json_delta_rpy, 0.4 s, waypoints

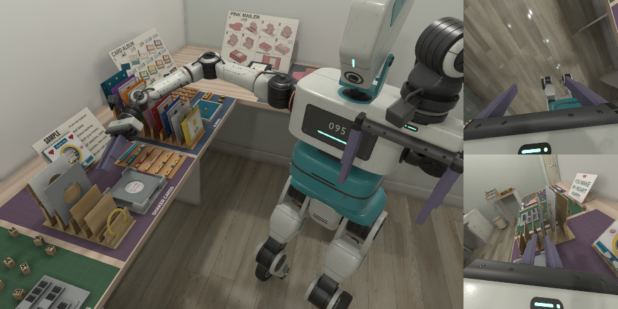R 568 -509 970, 83 37 -41, 16 -87 -46, 20. L 399 187 1218, 0 0 -100, 0 -100 0, 128. Base. Camera 874 231 1603, -61 -49 -62, -65 75 4

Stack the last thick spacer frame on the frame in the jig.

{"right": {"position": {"x": 28.1, "y": -8.2, "z": 18.3}, "rotation": {"roll": -12.7, "pitch": -14.9, "yaw": 9.6}}, "left": {"position": {"x": 0.1, "y": 0.0, "z": -0.1}}}
